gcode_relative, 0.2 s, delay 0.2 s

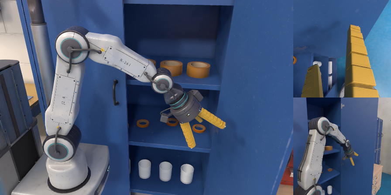R 537 84 1054, 63 11 -77, 18 -98 1, 101. Camera 435 -589 1503, -13 89 -44, 99 15 1

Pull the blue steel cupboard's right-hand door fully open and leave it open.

M2
